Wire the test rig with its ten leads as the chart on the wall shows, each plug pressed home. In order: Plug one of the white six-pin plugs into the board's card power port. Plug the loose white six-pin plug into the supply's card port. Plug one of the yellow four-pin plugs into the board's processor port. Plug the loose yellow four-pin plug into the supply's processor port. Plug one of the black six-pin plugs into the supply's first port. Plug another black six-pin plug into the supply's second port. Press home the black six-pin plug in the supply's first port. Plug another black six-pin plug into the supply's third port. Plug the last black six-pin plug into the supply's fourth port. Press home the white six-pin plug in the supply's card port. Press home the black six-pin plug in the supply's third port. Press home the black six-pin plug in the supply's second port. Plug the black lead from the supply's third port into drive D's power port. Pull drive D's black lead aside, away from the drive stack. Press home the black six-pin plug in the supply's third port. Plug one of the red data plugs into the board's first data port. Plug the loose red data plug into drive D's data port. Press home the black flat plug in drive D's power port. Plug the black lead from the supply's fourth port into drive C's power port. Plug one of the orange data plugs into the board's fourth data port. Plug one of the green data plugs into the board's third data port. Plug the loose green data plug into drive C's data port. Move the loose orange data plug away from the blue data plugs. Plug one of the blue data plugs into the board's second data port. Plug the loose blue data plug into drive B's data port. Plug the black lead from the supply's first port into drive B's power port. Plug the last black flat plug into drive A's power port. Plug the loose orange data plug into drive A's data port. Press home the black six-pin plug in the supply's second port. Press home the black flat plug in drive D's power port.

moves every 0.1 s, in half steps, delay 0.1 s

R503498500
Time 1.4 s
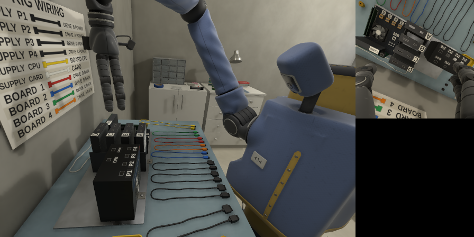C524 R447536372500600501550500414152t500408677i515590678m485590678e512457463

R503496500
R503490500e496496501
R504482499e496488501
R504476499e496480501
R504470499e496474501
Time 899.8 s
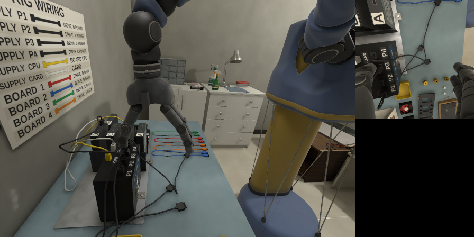C524 R486559346512599499599488492152t500407676i515591678m485590678e573411354

R503506503
hold
hold
R506502503
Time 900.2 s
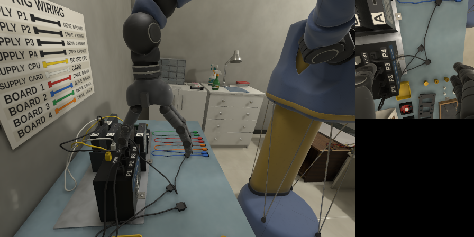C524 R486560346512599499599488492152t500408677i515591678m485590678e572412354

hold
hold
hold
hold
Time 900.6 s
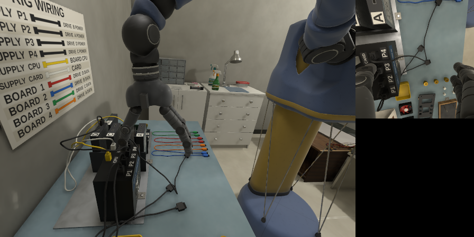C524 R486561346513599499599487493152t500408677i515591678m485590678e572412354

R504496501e479506515
R501492501
R501488501
R499484501t500506502
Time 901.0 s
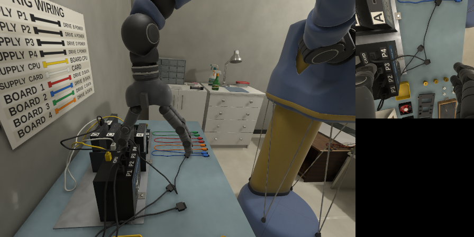C524 R486560346513599499599487493152t500409677i515591678m485590678e571411355

R497472503
R496464504t500503501
R496460504t500498499
R496464504t500495498
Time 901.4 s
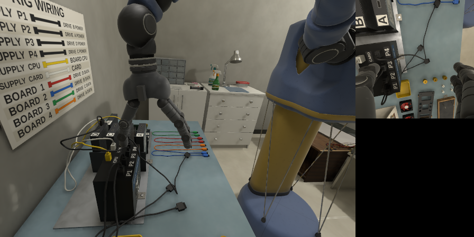C524 R485555346514599499599486493152t500414679i515591678m485590678e571409357

R497476506t500495498
hold
hold
hold
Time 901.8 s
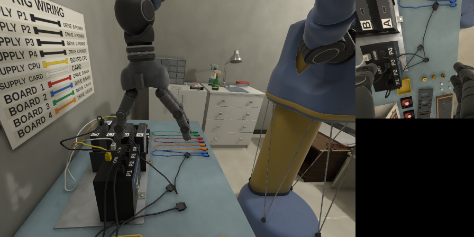C524 R484551347514599499599486493152t500409677i515591678m485590678e571406359

R496488501496506501500t500504500i500495500m500495500
R487480501491512503500t500512500i500487500m500488500
R483476503489514503500i500488500m500488500
R483480503489514503500t500510500i500489500m500489500
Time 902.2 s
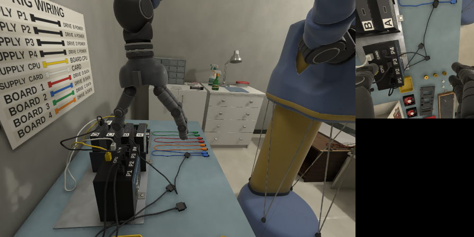C524 R482549346513599496598487489147t500414677i515584678m485584678e570405362

R480484503489514503500t500507500i500488500m500489500
R479488501487516504500t500506500i500488500m500489500
R477492503486516505500t500506499i500488500m500489500
R479498501487516507500t500507499i500488500m500489500
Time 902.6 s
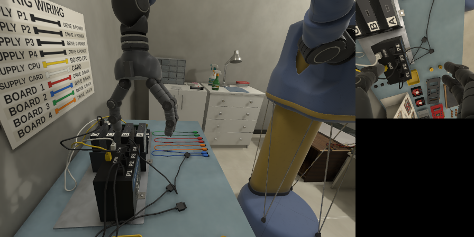C524 R477546346510598486597487479120t500426677i515568678m485569678e567401369

R479502501489516506500t500507500i500488500m500488500
R477506500489516506500t500508500i500488500m500488500
R477508500489514506500t500509500i500488500m500488500
R479508501489514506500t500510500i500488500m500488500
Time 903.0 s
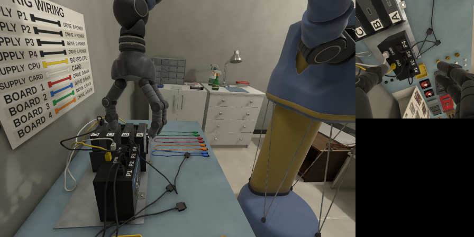C524 R472547346504597476594489468097t500434677i515554678m485555678e564400373

R483508503491512506500t500510500i500488500m500488500
R489510503494510506500t500509500i500488500m500488500
R494514500496506504500t500509500i500488500m500488500
R499516501t500512500i500488500m500488500
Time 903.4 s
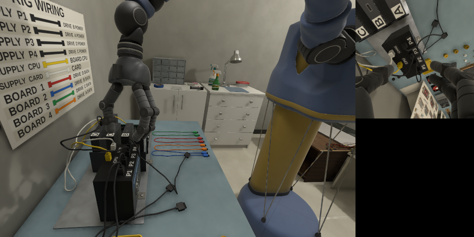C524 R467550345498596470591490461071t500447677i515539678m485540678e561401376

R500516503t500512500i500488500m500487500
R500512503t500512500i500488500m500487500
R501506504t500512500i500489500m500489500
Rt500512500i500494500m500494500
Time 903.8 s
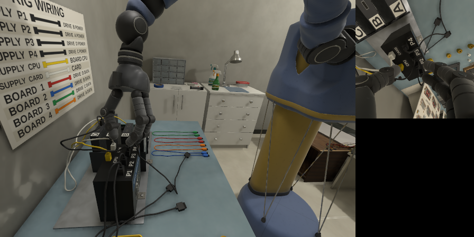C524 R467554345497595470591490460042t500461677i515525678m485525678e559404375

Rt500513500i500496500m500496500
Rt500512500
Rt500502499i500497499m500497499
R501496501t500503500i500499500m500499500
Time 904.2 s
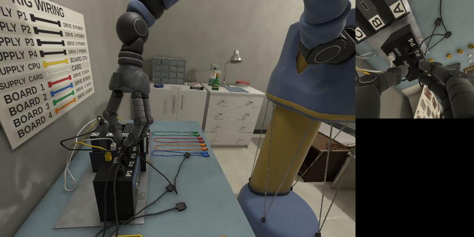C524 R467554345497595470591490460019t500476677i515518678m485518678e559404375

Rt500503499i500499499m500499499
Rt500506499i500497499m500497499
Rt500500501i500501500m500501500
Rt500501500i500499500m500499500
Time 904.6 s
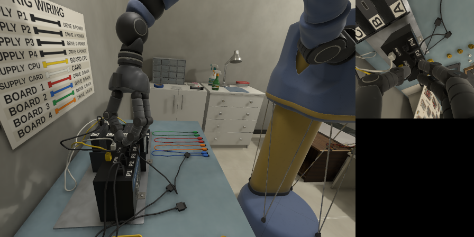C524 R467554345497595470591490460012t500481676i515515677m485516677e559404375

Rt500500501i500502501m500502501
Rt500501500
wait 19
R501506501
R501516501
R501520501
R501518501
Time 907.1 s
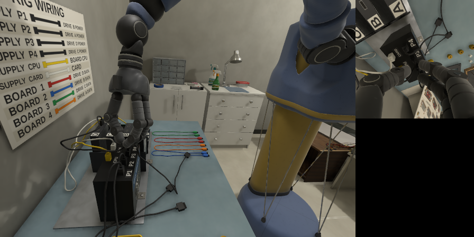C524 R466556345497595470591490460014t500481677i515517678m485517678e559405375

R501514501
R501510501
R503508503
R503508503
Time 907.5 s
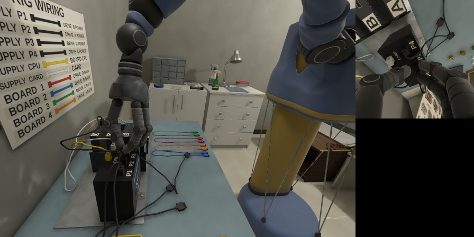C524 R466560345497595470591490460014t500481677i515517678m485517678e557407374

hold
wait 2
R501498501
hold
hold
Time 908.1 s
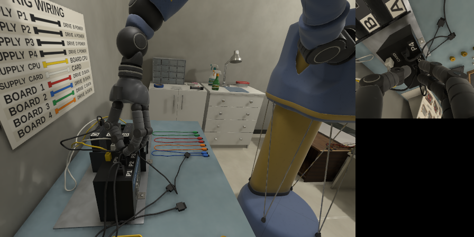C524 R466562345497595469591490460014t500481677i515517678m485517678e556408374

Rt500505500i500495500m500495500
hold
Rt500505500i500494500m500494500
R501498501500502500500t500505500i500494500m500494500
Rt500505500i500494500m500494499
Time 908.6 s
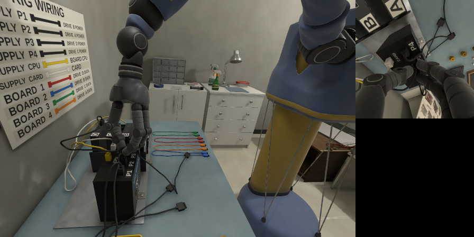C524 R466562345497595469591490460004t500486677i515512678m485514679e556408374

Rt500505500i500499499m500493499
Rt500500499m500493499
Rt500499499i500500499m500493499
R501498504m500493499
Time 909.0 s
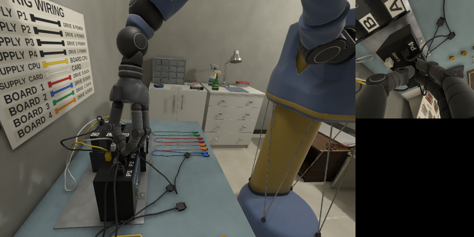C524 R466562345497595469591490460000t500489677i515511678m485510679e556408374

Rt500503499i500498499m500497498
Rt500506498i500496498m500497498
hold
Ri500496499
hold
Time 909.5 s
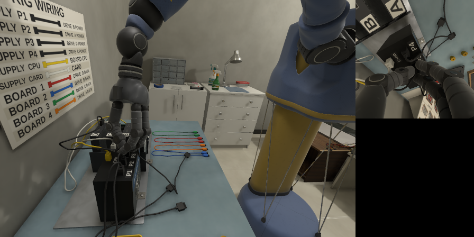C524 R466562345497595469591490459000t500490676i515511678m485506678e556408374

hold
R501498501
R499498501
R499500501t500504499
R499500501
